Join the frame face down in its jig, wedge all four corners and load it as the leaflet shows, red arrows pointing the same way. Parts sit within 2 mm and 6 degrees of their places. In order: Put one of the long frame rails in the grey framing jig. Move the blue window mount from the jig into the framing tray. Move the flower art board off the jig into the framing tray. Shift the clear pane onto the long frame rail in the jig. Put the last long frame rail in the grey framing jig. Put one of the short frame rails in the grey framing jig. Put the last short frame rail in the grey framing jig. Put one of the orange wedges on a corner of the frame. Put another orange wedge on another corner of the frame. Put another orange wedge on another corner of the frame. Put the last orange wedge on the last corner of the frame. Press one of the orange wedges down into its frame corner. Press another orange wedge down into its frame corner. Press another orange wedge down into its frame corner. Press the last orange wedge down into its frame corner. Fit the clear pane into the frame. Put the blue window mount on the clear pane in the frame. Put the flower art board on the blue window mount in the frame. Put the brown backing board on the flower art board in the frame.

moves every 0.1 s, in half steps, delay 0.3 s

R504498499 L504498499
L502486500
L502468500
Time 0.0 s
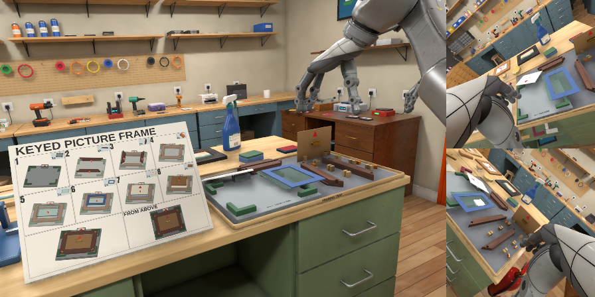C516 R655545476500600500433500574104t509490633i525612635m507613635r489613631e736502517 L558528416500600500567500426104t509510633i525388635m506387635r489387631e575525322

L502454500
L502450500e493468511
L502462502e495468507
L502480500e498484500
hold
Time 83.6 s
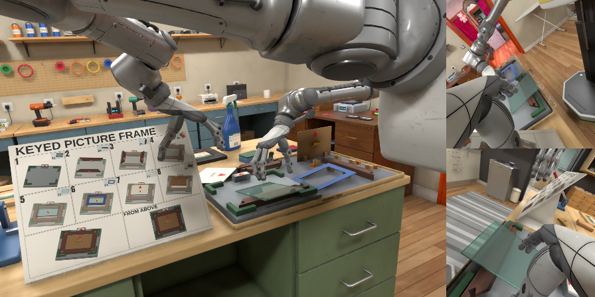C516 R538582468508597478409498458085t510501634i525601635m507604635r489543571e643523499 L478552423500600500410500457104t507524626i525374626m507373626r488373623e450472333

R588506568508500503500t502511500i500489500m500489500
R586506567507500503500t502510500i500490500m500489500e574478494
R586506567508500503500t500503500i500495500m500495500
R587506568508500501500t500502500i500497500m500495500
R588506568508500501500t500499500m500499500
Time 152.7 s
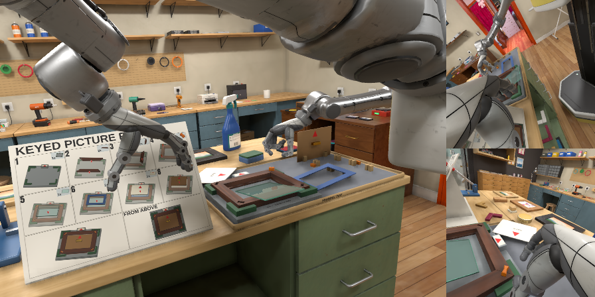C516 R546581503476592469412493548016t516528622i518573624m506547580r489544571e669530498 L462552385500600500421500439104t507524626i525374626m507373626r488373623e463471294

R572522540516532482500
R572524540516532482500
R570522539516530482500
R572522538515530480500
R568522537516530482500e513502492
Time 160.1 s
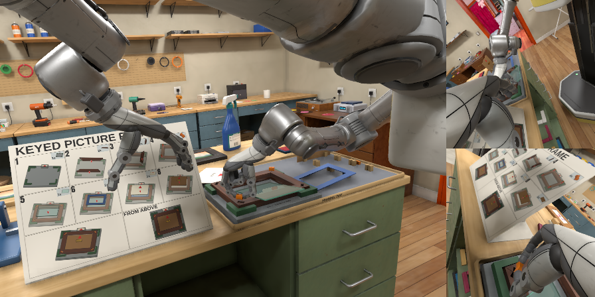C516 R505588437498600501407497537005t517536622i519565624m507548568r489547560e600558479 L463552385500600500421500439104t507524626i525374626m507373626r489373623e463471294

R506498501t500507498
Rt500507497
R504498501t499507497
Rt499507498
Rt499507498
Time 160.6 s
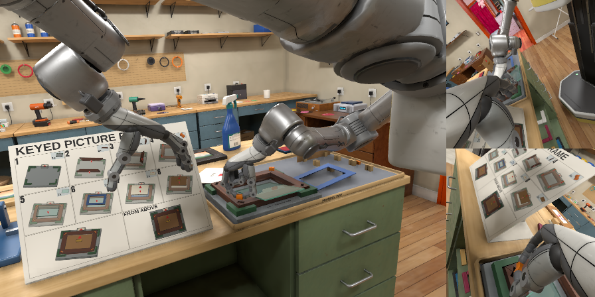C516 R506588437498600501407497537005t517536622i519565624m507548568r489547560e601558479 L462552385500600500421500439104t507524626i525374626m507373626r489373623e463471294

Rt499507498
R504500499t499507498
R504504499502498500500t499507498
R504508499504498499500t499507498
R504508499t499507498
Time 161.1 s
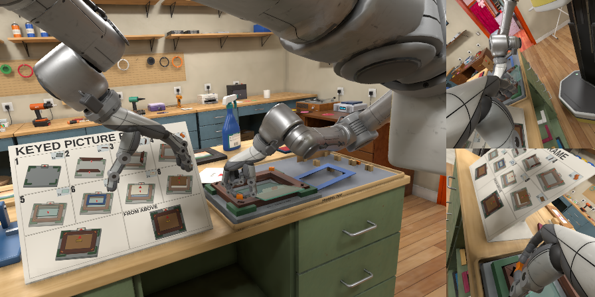C516 R506588437498600501407497537005t517536622i519565624m507548568r489547560e601558479 L462552385500600500421500439104t507524626i525374626m507373626r488373623e463471294

R502506500502500500500t499507498
R502504500t499507498
R502504500t499507498
R504504499t499507498
Rt499507498
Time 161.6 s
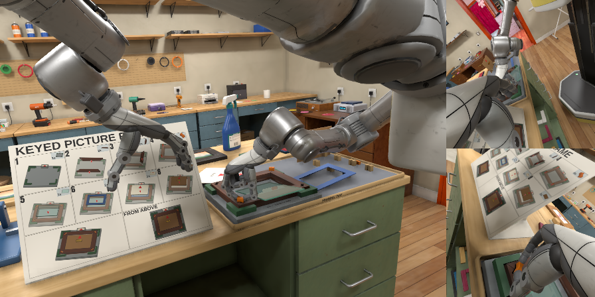C516 R506591437498600503407497536005t517536622i519565624m507548568r489547560e601559478 L462552385500600500421500439104t507524626i525374626m507373626r488373623e463471294

R504502499t499507498
Rt499507498
Rt499507498
Rt499507498
Rt499507498
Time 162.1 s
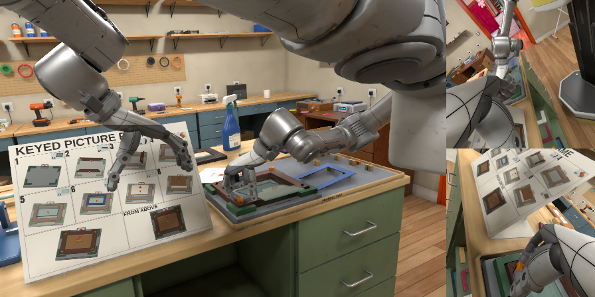C516 R506591437498600503407497536005t517536622i519565624m507548568r489547560e601559478 L462552385500600500421500439104t507524626i525374626m507373626r489373623e463471294

R504498497t499507498
R504496497t499507498
Rt499507498
Rt499507498
R504500499t499507498
R504502499t499507498
R502502500t499507498
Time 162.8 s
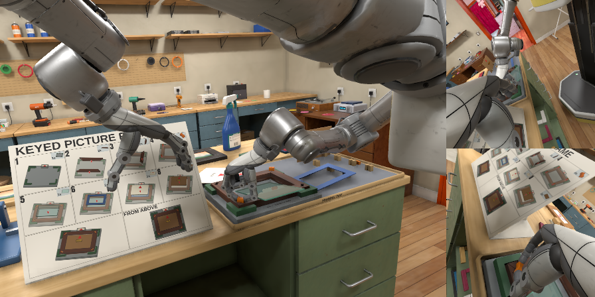C516 R506591437498600503407497536005t517536622i518565624m507548568r489547560e601559478 L462552385500600500421500439104t507524626i525374626m507373626r488373623e463471294

R502502500t499507498
Rt499507498
Rt499507498
Rt499507498
Rt499507498
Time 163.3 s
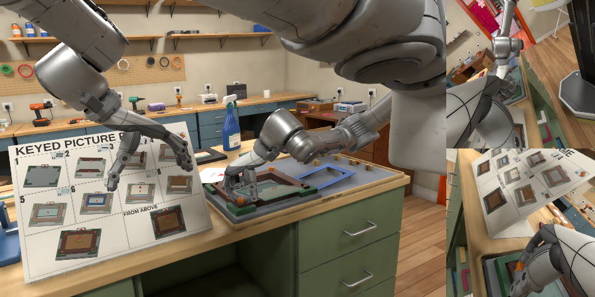C516 R506591437498600503407497536005t517536622i518565624m507548568r489547560e601559478 L462552385500600500421500439104t507524626i525374626m507373626r489373623e463471294

Rt498507498
R504504499t498507498
Rt498507498
Rt498507498
Rt498507498
Rt498507498
Rt498507498
Rt499504499i500497499
R502500500t500500501i500499500
R502498500t500499500i500501500
hold
Rt500499500i500501500
R504496499t500499500i500501500
R504494499t499496500i499504500
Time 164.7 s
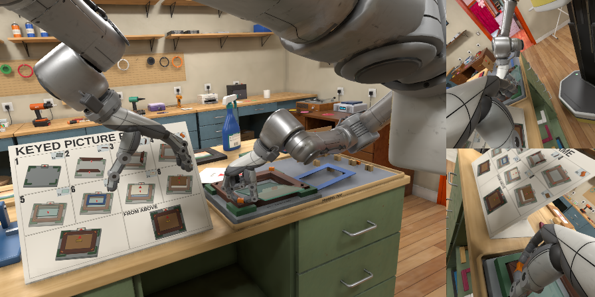C516 R506591437498600503407497536007t517534622i518566624m507548568r489547560e601559478 L462552385500600500421500439104t507524626i525374626m507373626r488373623e463471294

R502492500i499504500
R502488500t500498500m500500502r500499502
R502482500m500499506r500498505
R502478502m500500506r500499506
R502478500m500500507r500499506e491486509
R504482499m500500506r500499505
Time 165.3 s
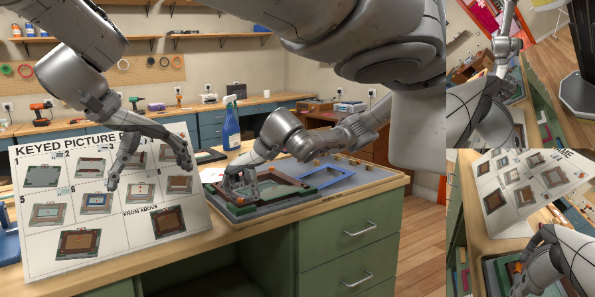C516 R506590437498600503407497536013t516531622i518571624m507548569r489546561e600559478 L462552385500600500421500439104t507524626i525374626m507373626r489373623e463471294

R504490499t500499500m500499505r500498504
Rm500500502r500499503
Rm500500502
Rr500500501
R512496514500496500500t500503500i500497500
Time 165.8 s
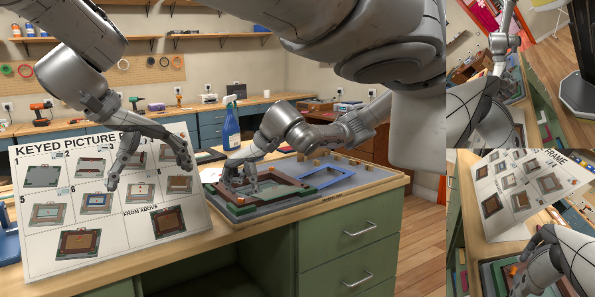C516 R506586437498600503407497536013t516530622i518571624m507547579r489544570e599557479 L462552385500600500421500439104t507524626i525374626m507373626r488373623e463471294

R528490542500492500500i500497499m500500499
R544484566500488500500t500501500i500499500m500500501
R552482580498484500500t500501500i500499500m500500501
R555482587498484498500t500503499i500496499m500500499r500500499
R558480593500484498500t500501500i500499500m500501500r500499500e591444558
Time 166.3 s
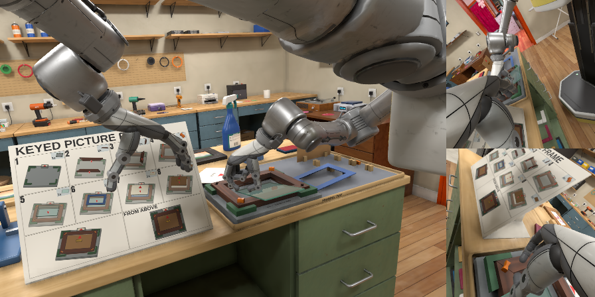C516 R511584445498600503405497532010t517532622i518569623m507547580r489544571e607554485 L462552385500600500421500439104t507524626i525374626m507373626r489373623e463471294

R560480593500482500500t500502499i500498499r500500499e597436555
R560478593500482500500t500500501i500501501m500500501r500500501
R560480595498482498500
R560480595498482498500
R560480595500482500500
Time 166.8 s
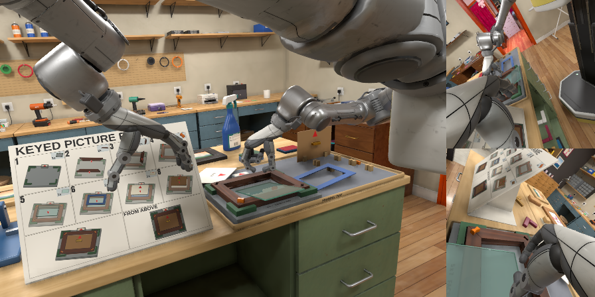C516 R525580468498600503401498516007t517534622i518568623m507547580r489543571e632540499 L462552385500600500421500439104t507524626i525374626m507373626r489373623e463471294

R558478593500484500500
R558480593500484500500
R558480595500482500500
R560480595500482498500
R560478595498484498500
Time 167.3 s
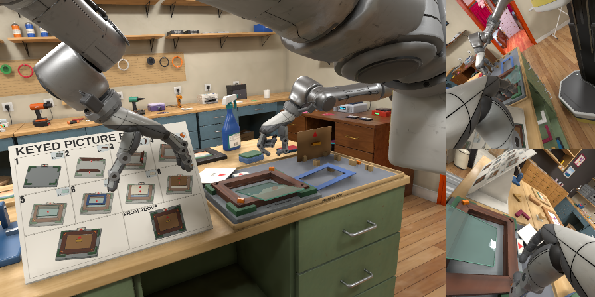C516 R540575493499600502400499500008t517534623i518569624m507547580r489543572e653522505 L462552385500600500421500439104t507524626i525374626m507373626r489373623e463471294

R560478593498482498500
R560480593500482498500
R558480593500482498500
R557480591500482500500
R557480591500482500500
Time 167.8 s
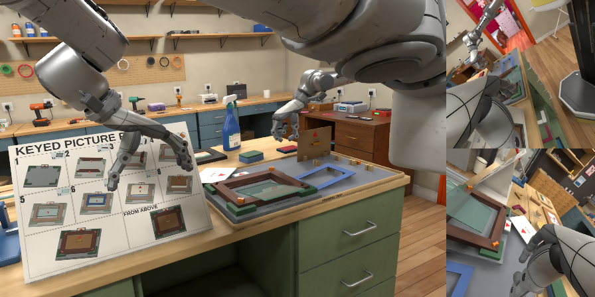C516 R555570518499600501401499484008t517534623i518569624m507547580r489543572e664505505 L463552385500600500421500439104t507524626i525374626m507373626r488373623e463471294

R559480591500482498500
R560480593500482498500
R558480593500482498500e467500511
R557488591500482498500e457506512
R557502591502482498500e445514514
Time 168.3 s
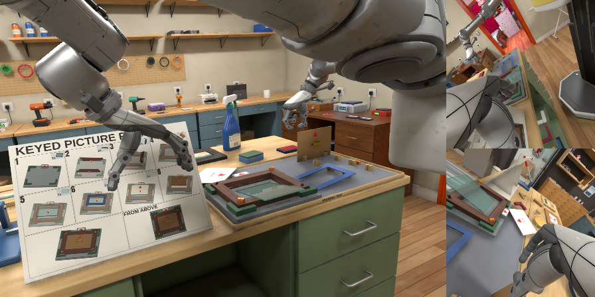C516 R570565543499600500405499468008t517534623i518569624m507547580r489543572e665502505 L463552385500600500421500439104t507524626i525374626m507373626r489373623e463471294

R547534576502484498500e439526511
R533570550502490498500e439540511
R518596524499494496500e446552502
R507606507e453556497
R502598500502500498500e461552495
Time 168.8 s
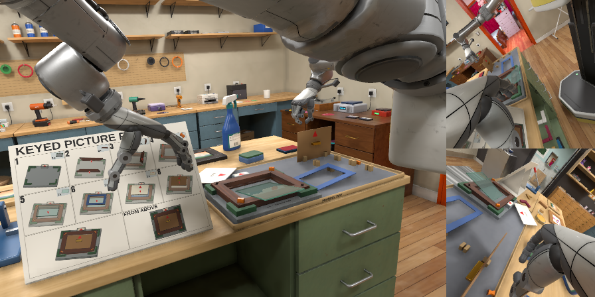C516 R582570564498600500410498456008t517534623i518569624m507547580r489543572e653507508 L463552385500600500421500439104t507524626i525374626m507373626r488373623e463470294

R502578498e465542497
R501550496e473526498
R499522496
hold
hold
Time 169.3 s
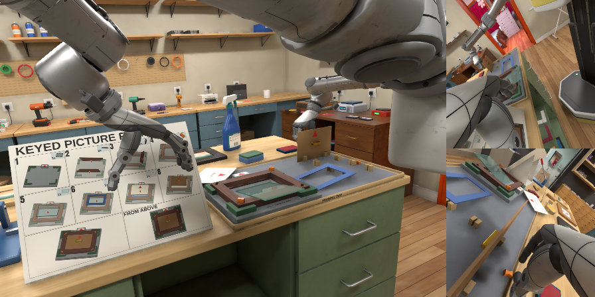C516 R583592565500600499411499455008t517534623i518569624m507547580r489543572e645518507 L463552385500600500421500439104t507524626i525374626m507373626r488373623e463471294

hold
hold
hold
R501496496
hold
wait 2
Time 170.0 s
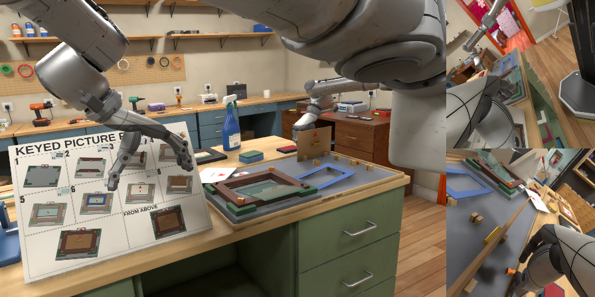C516 R583593565500600500411500455008t517534623i518569624m507547580r489543572e645518507 L463552385500600500421500439104t507524626i525374626m507373626r489373623e463471294

R501508496500498500500
R501520496500496500500
R501526496
R499524496
R501520496
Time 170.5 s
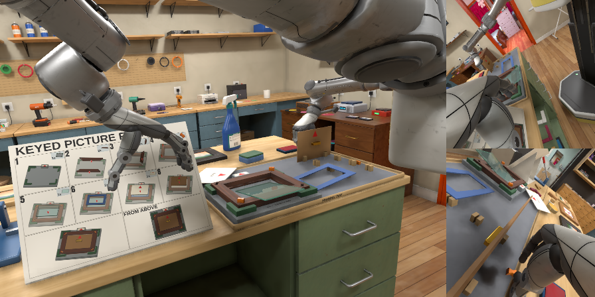C516 R583595564500600500411500454008t517534623i518569624m507547580r489543572e644519507 L463552385500600500421500439104t507524626i525374626m507373626r489373623e463471294

R501518496
hold
R500502498
hold
Rt501504500i501496500
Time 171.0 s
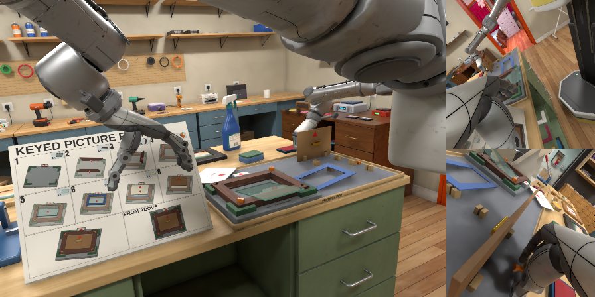C516 R583600564500600499412500453008t517534623i518569624m507547580r489543572e641522506 L463552385500600500421500439104t507524626i525374626m507373626r489373623e463471294

Rt501506500i501494500
Rt501506500i500494500
Rt501506500i500494500
Rt501506500i500494500
Rt500501499i500496499
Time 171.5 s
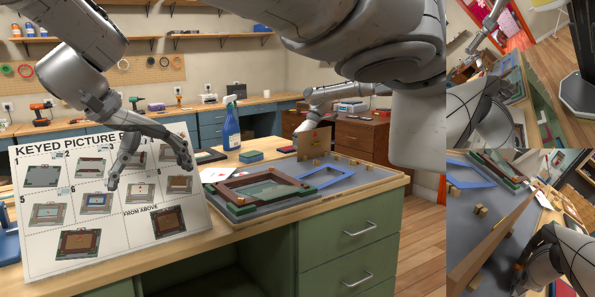C516 R583600564500600500412500453000t518539623i519564624m507547580r489543572e641522507 L463552385500600500421500439104t507524626i525374626m507373626r489373623e463471294

Rt500503498i501496497m500500499r500500499
Rt501506497i502494496m500500497r500500497
Rt501508497i502493496m500500496
Rt501508498i501494497r500500497
Rm500500497r500500497
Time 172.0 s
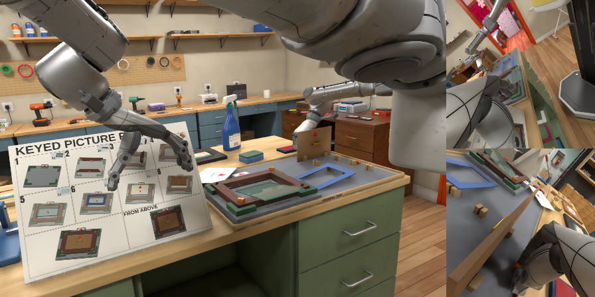C516 R583600564500600500412500453000t518541622i519561624m507547579r489543570e641522507 L463552385500600500421500439104t507524626i525374626m507373626r489373623e463471294

Rm500500497r500500497
Rt501507497m500500497r500500497
Rt501507497m500500497r500501497
hold
R502488498m500500497r500501497
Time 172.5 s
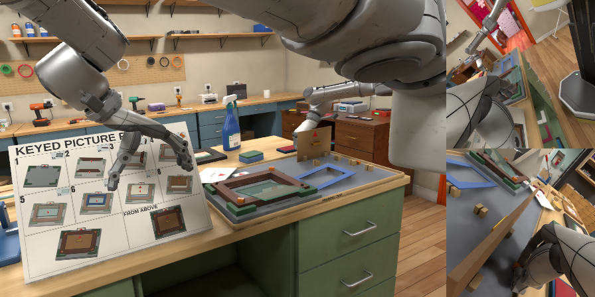C516 R583600564500600500412500453000t518542623i519561624m507547574r489543566e641522507 L463552385500600500421500439104t507524626i525374626m507373626r489373623e463471294

R502468498
R502444498m500501497r500501498
R501422496
R499406494e527454506
R497398490m500501499r500501499e525448507
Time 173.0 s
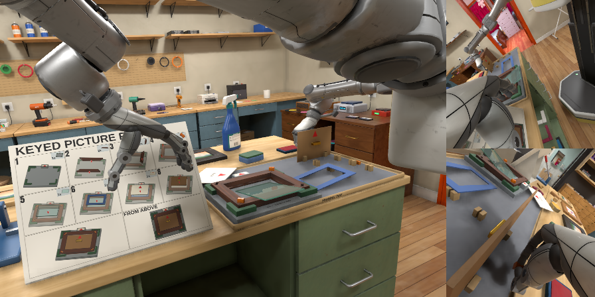C516 R583595564500600500412500453000t518542622i519561624m507547569r489545562e644520507 L463552385500600500421500439104t507524626i525374626m507373626r488373623e463471294

R483404478500504500500e525450507
R462420461498512500500
R443444441498516500500
R432472431498518500500
R427490426498520500500
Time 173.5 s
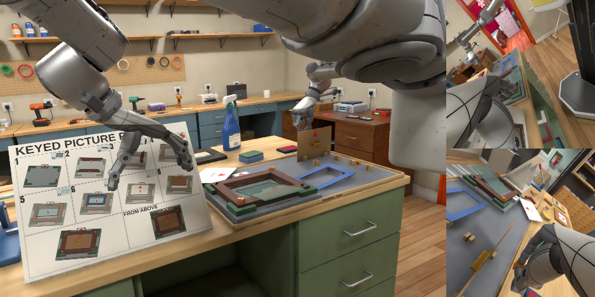C516 R578571560500600500410500457000t518542622i519561624m507549568r489546560e654507508 L463552385500600500421500439104t507524626i525374626m507373626r488373623e463471294

R425498424498522502500e502498500
R425498426498522502500e490494503
R425498426498520502500
R425498424498520502500
R425498424498522502500
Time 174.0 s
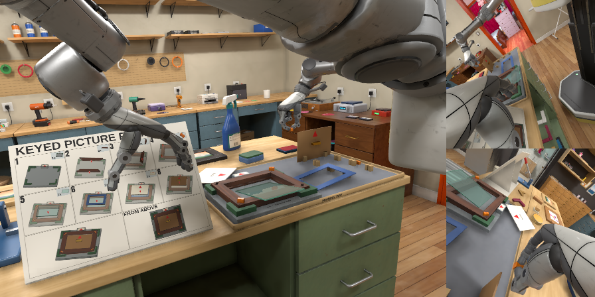C516 R559568542501600499403500474000t518542622i519561624m507549568r489546560e657504508 L463552385500600500421500439104t507524626i525374626m507373626r488373623e463471294

R425500424498522502500
R425498426500520502500
R425498424500520500500
R427498426498522500500
R427498426498522502500e436530501
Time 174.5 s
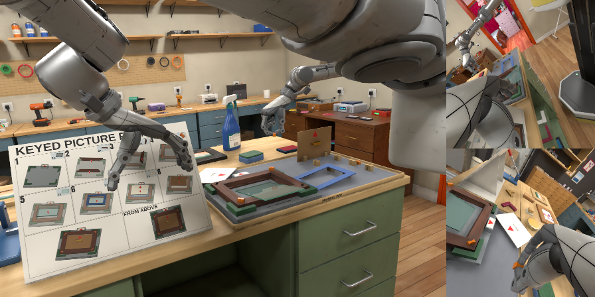C516 R539568522500600498400500492000t518542622i519561624m507549568r489546560e650506509 L463552385500600500421500439104t507524626i525374626m507373626r489373623e463471294

R427498426498522502500e433530499
R425498426498522502500
R427500426498522500500
R427498426500520500500
R427498426500520502500
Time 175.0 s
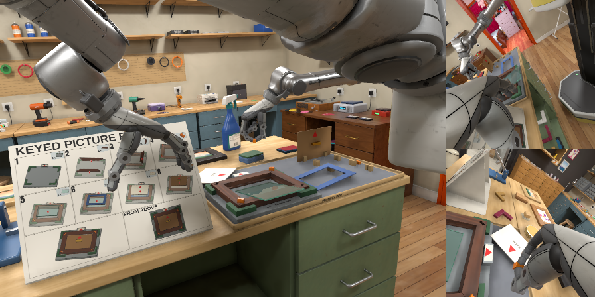C516 R519568503499600496401500512000t518542622i519561624m507549568r489546560e633513509 L463552385500600500421500439104t507524626i525374626m507373626r489373623e463471294

R427498426500520502500
R427498426498522500500
R431508429498520500500
R436528434500518502500e415532460
R453554450500514502500
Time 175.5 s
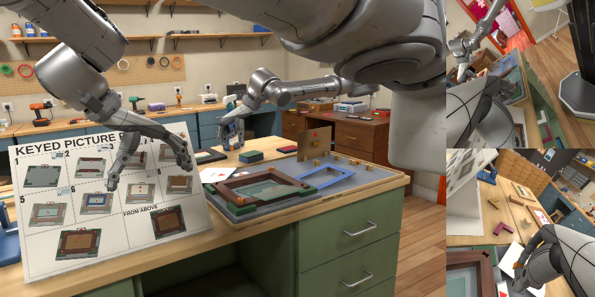C516 R499568483499600495405500530000t518542622i519561624m507549568r489546560e610523503 L462552385500600500421500439104t507524626i525374626m507373626r489373623e463471294

R478576473
R497584492
R504572501
R504548501
R504520499
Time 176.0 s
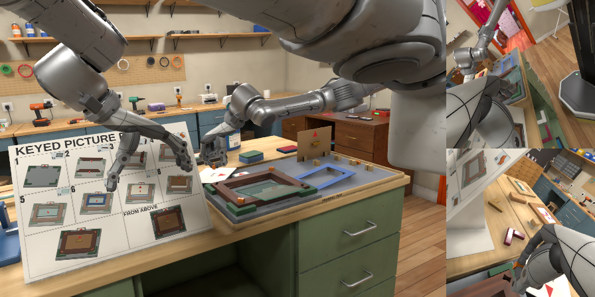C516 R488582473498600495408501540000t518542622i519561624m507549568r489546560e598534495 L462552385500600500421500439104t507524626i525374626m507373626r488373623e463471294

hold
R504498499
hold
hold
hold
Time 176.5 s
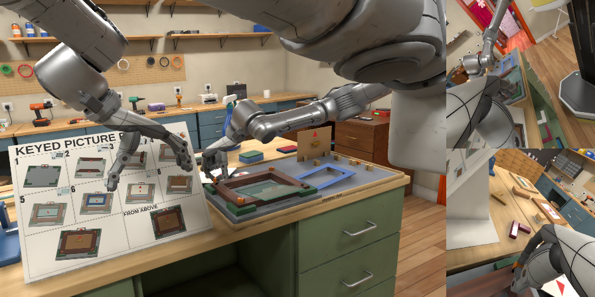C516 R489589473498600495408500540000t518542622i519561624m507549568r489546560e599538493 L462552385500600500421500439104t507524626i525374626m507373626r489373623e463471294

R504496501
hold
R504498501
hold
hold
R504500499502504498500
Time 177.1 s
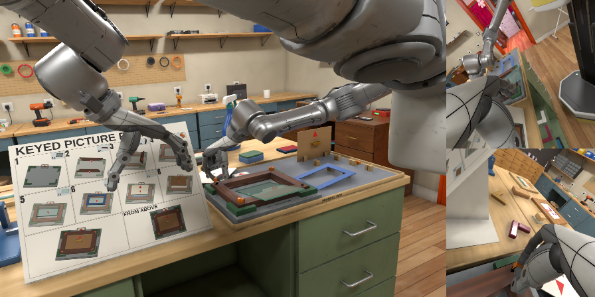C516 R489589473498600495408500540000t518542622i519561624m507549568r489546560e599538493 L462552385500600500421500439104t507524626i525374626m507373626r488373623e463471294

R504504499504506497500
R504504499504506499500
R504504499
R502504500502500500500
R502504500
R502502500
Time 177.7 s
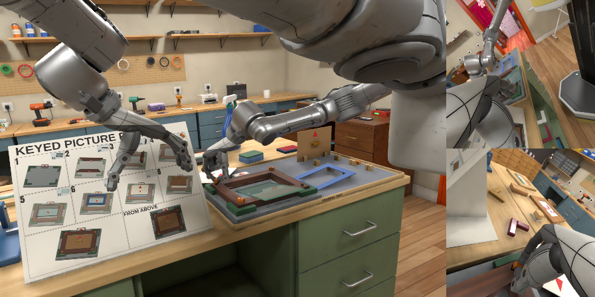C516 R489590473499600497410500543000t518542622i519561624m507549568r489546560e598538492 L462552385500600500421500439104t507524626i525374626m507373626r489373623e463471294

R502502500
hold
R504500499
hold
hold
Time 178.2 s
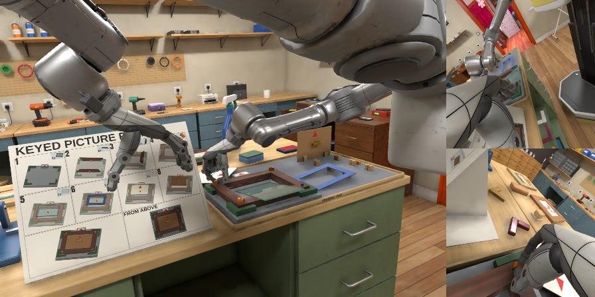C516 R489591473499600498410500543000t518542622i519561624m507549568r489546560e598539492 L462552385500600500421500439104t507524626i525374626m507373626r488373623e463471294

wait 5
R504502499
R504504499
hold
hold
R504500499t501503499i500497499e494494501
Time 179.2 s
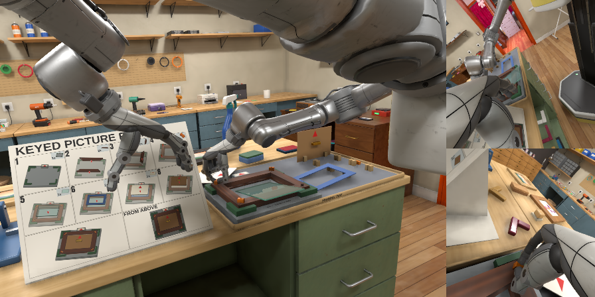C516 R489591473499600498410500543000t518542622i519561624m507549568r489546560e598539492 L462552385500600500421500439104t507524626i525374626m507373626r488373623e463471294

R504498499t500500501i500499500
Rt500499500i500501500
Rt500499500
R502496500t500499500i500501500
Rt500498500i500501500
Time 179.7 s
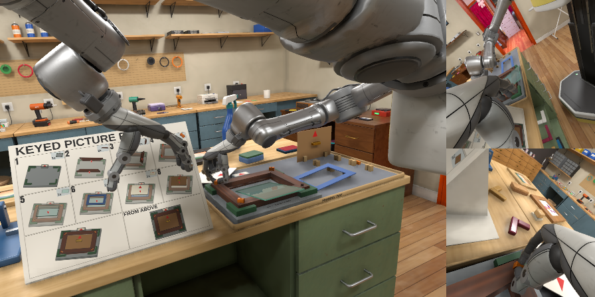C516 R489591473499600498409500543000t518542623i519562624m507549568r489546560e598538492 L462552385500600500421500439104t507524626i525374626m507373626r488373623e463471294

R502492500t499495500i499505500m500500501r500500501
R504488499t499494500m500499506r500498505
R504484499t499496500i499503500m500498508r500499506
R502480500m500498508r500499506
R502478498m500500506r500499506
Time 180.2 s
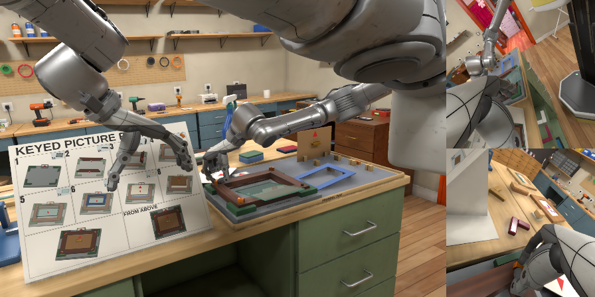C516 R489590473499600498410500543003t518538622i519566624m507549568r489546561e598538492 L462552385500600500421500439104t507524626i525374626m507373626r489373623e463471294

R504478499m500500502
R504486499m500500502r500499503
Rm500500502
hold
hold
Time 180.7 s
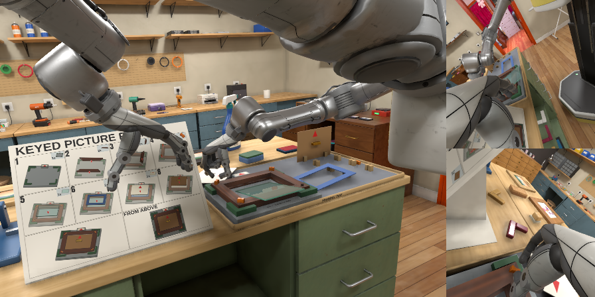C516 R489586473499600498410500543006t517535622i518567624m507547578r489544570e598536493 L462552385500600500421500439104t507524626i525374626m507373626r489373623e463471294

R506476501t500497500i500502500
R513458504500496500500t499493500i499506500
R536464513500482500500
R560488522500468500500e564472537
R575502528498462500500e580472539
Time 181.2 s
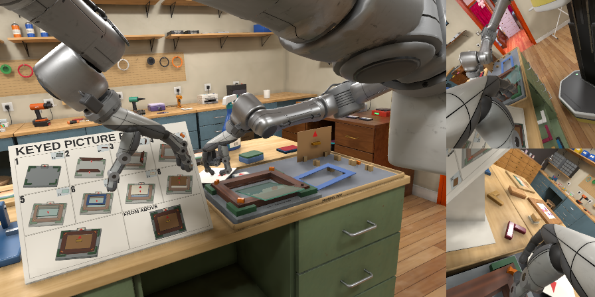C516 R490582474499600498409500542010t517532622i518570624m507547580r489543571e599534495 L462552385500600500421500439104t507524626i525374626m507373626r488373623e463471294

R577506527498462500500e580470535
R574506526498462500500
R572506526500462500500
R572506526500462500500
R575508528498462500500
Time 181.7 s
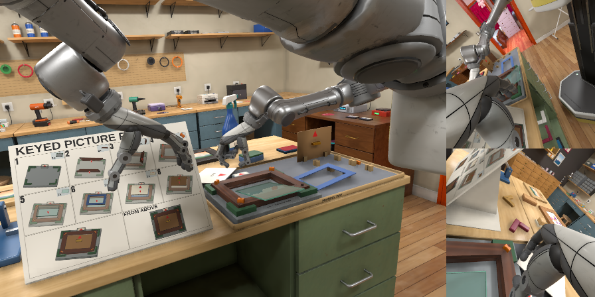C516 R507581480499600498401500512016t516528623i517573624m507547580r489543571e618526504 L463552385500600500421500439104t507524626i525374626m507373626r489373623e463471294

R577506527498462500500
R575506528498462500500
R574506526498462500500
R572506526498462500500
R575508528500462500500
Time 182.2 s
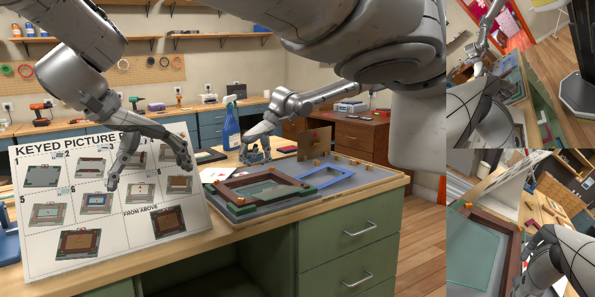C516 R525583487500600498403499478016t516528623i517573624m507547580r489543571e635515509 L463552385500600500421500439104t507524626i525374626m507373626r488373623e463471294

R573506528500462500500
R574506526500460498500
R574506526498460498500
R574506526498462498500e526496496
R572506526498462500500e522496497
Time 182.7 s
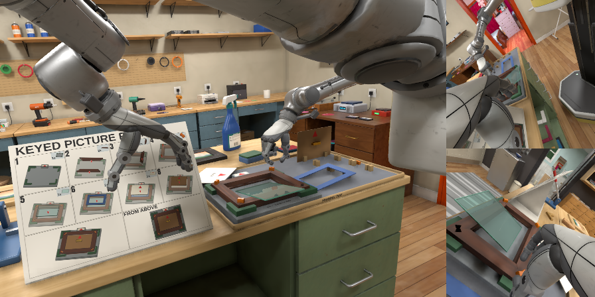C516 R544585494499600498416498446016t516528623i517573624m507547580r489543571e646505509 L462552385500600500421500439104t507524626i525374626m507373626r488373623e463471294

R572506526500462500500e523504495
R572508524500460500500e520508495
R574506526500460498500e518506495
R574508526500462498500e514504496
R573506528500462498500e508498499
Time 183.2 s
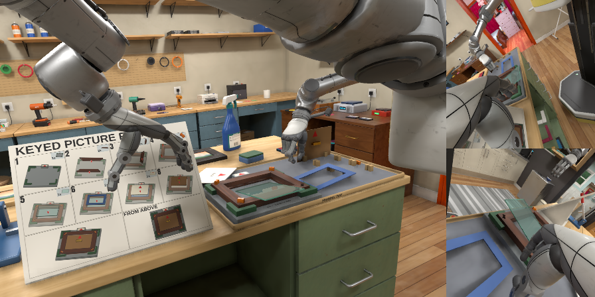C516 R562587501499600498439498421016t516528623i517573624m507547580r489543571e655505508 L462552385500600500421500439104t507524626i525374626m507373626r489373623e463470294

R575508528500462498500
R572508526498462498500
R572506526498462500500
R574508526500460500500
R574506526502460498500
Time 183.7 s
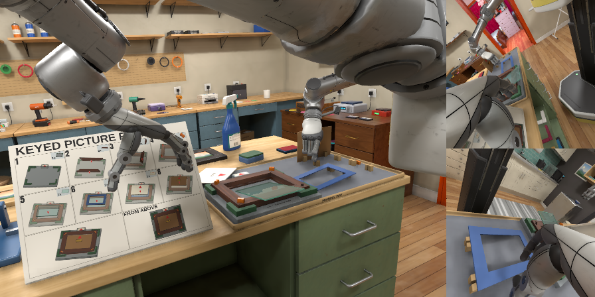C516 R581588508500600497469497405016t516528623i517573624m507547580r489543571e659504507 L463552385500600500421500439104t507524626i525374626m507373626r489373623e463471294

R572506526500462498500
R572508526500462498500e508496497
R574508526500462500500e504494499
R574506526502462500500
R572508526502462498500
